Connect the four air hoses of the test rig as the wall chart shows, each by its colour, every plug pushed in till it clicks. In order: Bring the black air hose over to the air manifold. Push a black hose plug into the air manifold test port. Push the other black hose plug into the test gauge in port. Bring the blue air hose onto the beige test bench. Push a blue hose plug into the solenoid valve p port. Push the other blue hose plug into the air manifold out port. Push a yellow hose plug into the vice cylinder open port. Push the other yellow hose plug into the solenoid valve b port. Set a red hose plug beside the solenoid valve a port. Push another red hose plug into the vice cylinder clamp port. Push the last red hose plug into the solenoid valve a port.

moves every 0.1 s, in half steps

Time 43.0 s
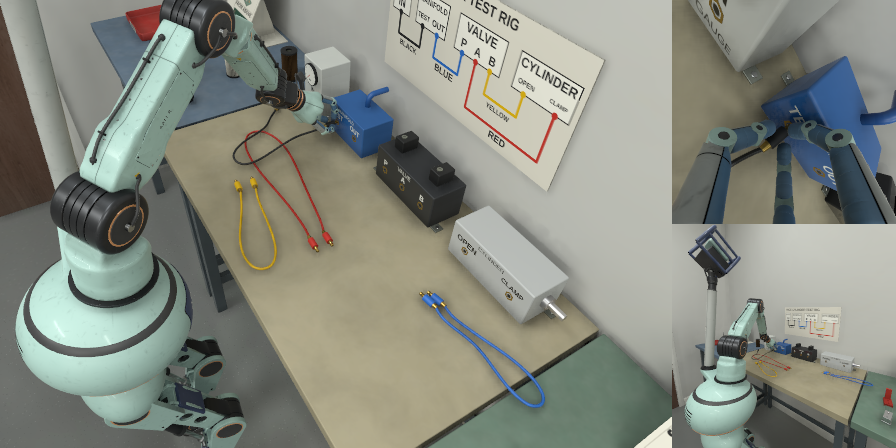C546 R500715556558569543578468446020t500480646i513508645m482510647e440605477

R488510489508506480500i511506504
R479516482514506468500i509505503
R471526483517506462500i501501500
R469530483515508463500i492496498m504498500
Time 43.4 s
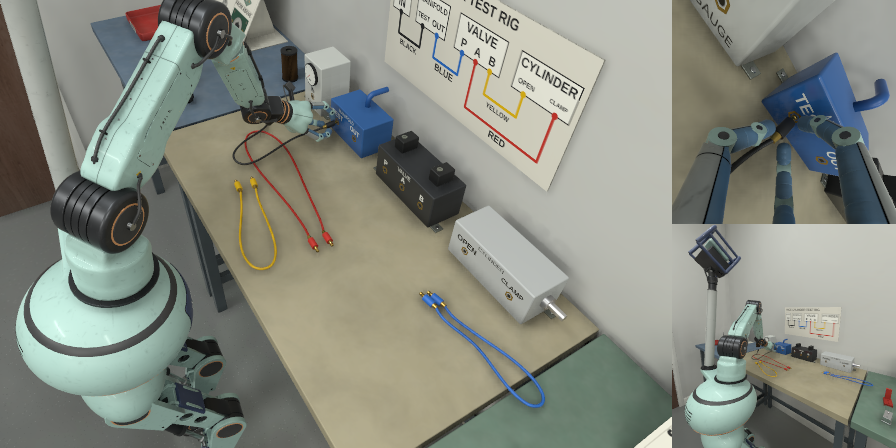C546 R497717553572552545568459439028t500480646i523513649m482510646e438609482

R480520490509506476500t500503499i490494496m505498498
Rt500509497i485491493m511494495
R499502498501500497500t500501499i496498498m502499499
Rt500503499i495497498m504498499
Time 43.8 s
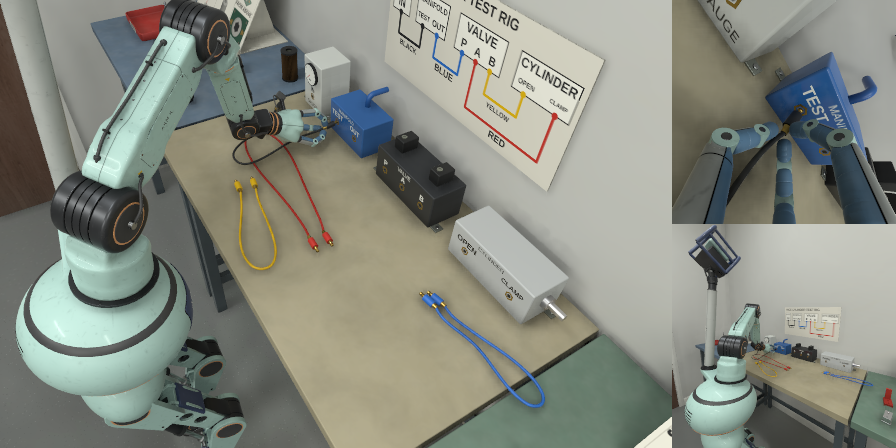C546 R494719552578542546562455436013t500484645i514508645m490506643e436614486

Rt500502499i495497498
Rm502498499
Rm502499499
Rt500502499i497498499
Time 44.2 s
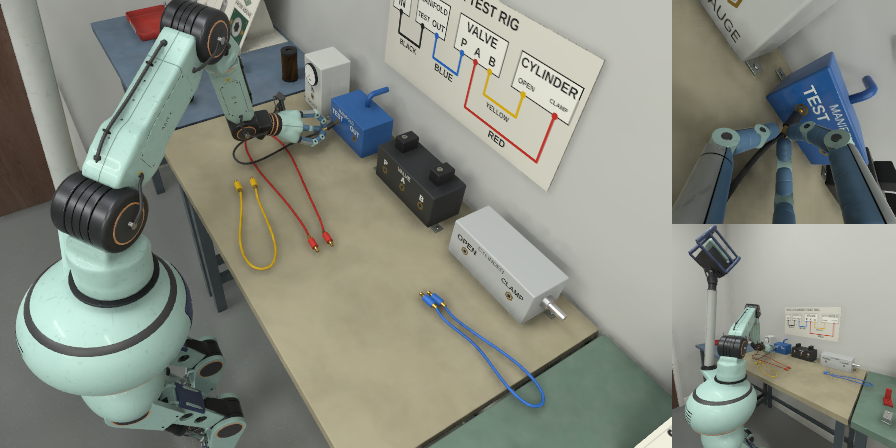C546 R494719552578542546562454436008t500485645i510506643m491505644e436614486

Rt500503499i498498499m502498499
Rt500504499i497498499m503498499
Rt500502500i499500500m501499500
Ri499500500
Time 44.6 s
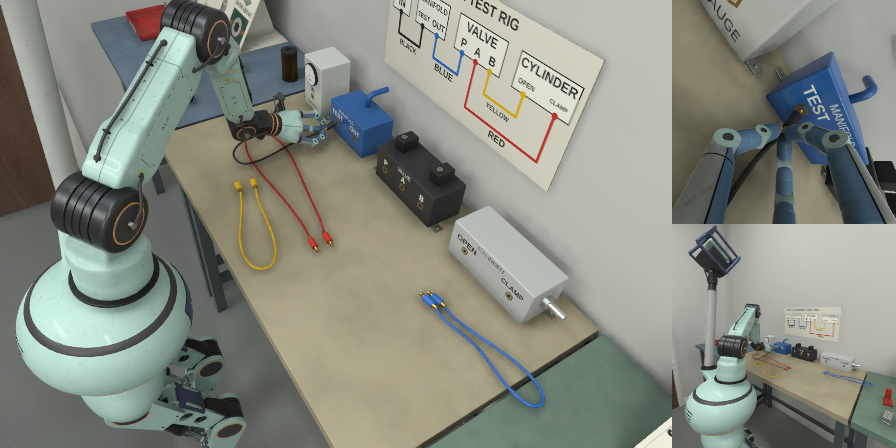C546 R494719552578542546562454436006t500486645i508505643m492505644e436614486

R503496501
R508492504t500502499i499499500m502498499
R511490507
R513490508
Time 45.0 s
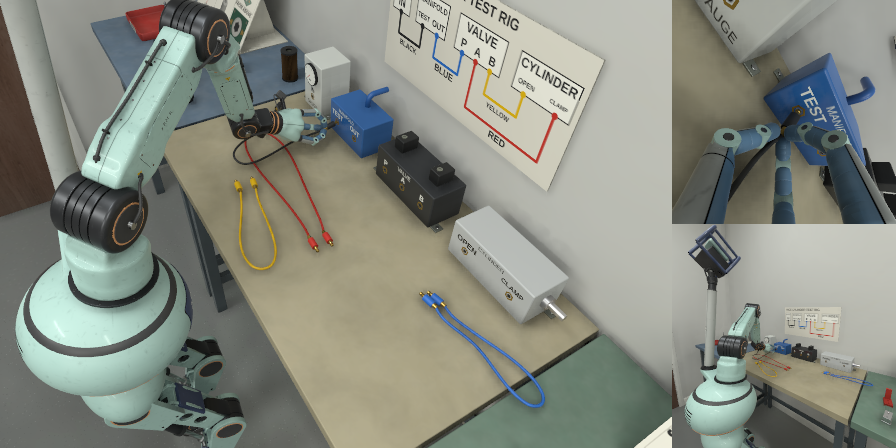C546 R495718552578542546562454436005t500486645i508504643m491504644e436614486

R513494508
R513496508
R517496511
R519496512
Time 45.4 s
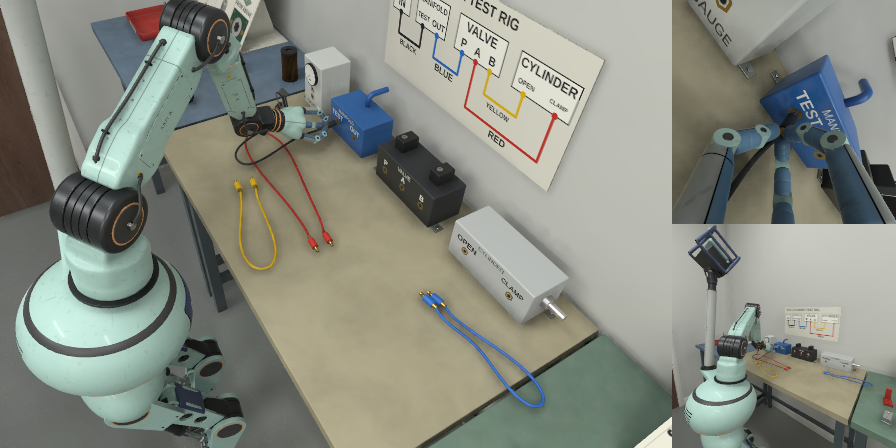C546 R496717553578543546562454436005t500486645i507504643m490503643e437613485

R522496514
R521500512t500503499m505499498
R520502510m505498498
R522504514
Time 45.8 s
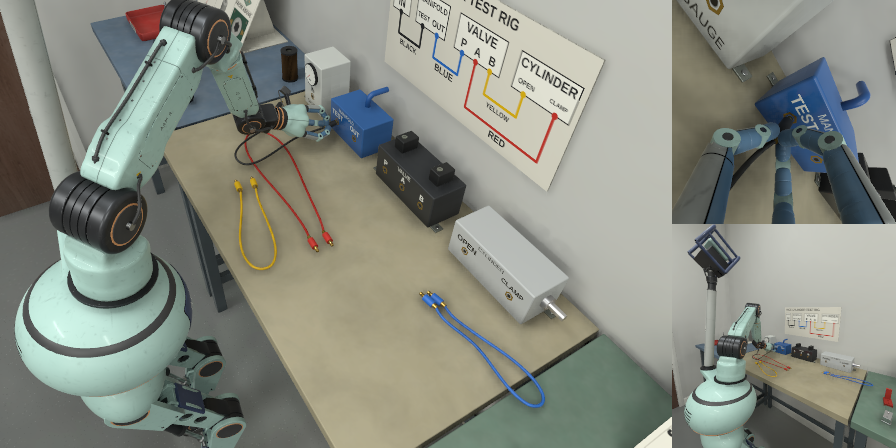C546 R498716554578542546562454436002t500486645i502500638m489505644e437613485

R524506515m505499499
R525506517
R525504517
hold
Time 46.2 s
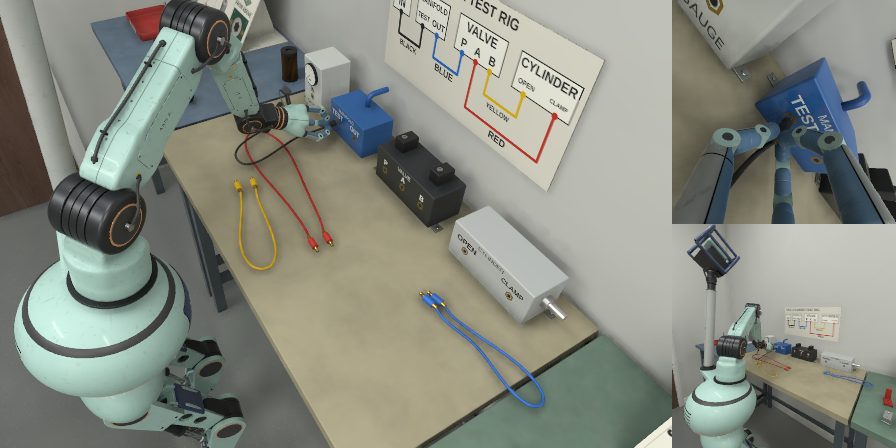C546 R498716554578543546562454436002t500486645i501500638m488505644e437613485

R519504512
R513504508
R508504506
R505504502
